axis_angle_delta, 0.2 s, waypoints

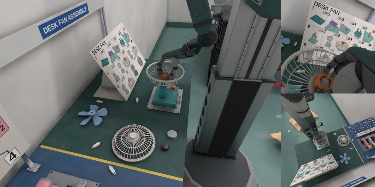R 22 -377 153, 24 -25 -94, -53 -84 9, 35, tips 14 22 124, 21 73 126, 4 70 125. Base. Camera 728 -350 608, -76 -16 -63, -17 98 -4

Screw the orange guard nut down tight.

position: -0.2 0.2 0.1; rotation: -0.61 -0.53 -0.59 19.1; gripper: 1.9; thumb: 0.2 1.2 -0.2; index: -0.1 -1.0 -0.2; middle: 0.0 -0.3 -0.1
base: 0.0 0.0 0.0
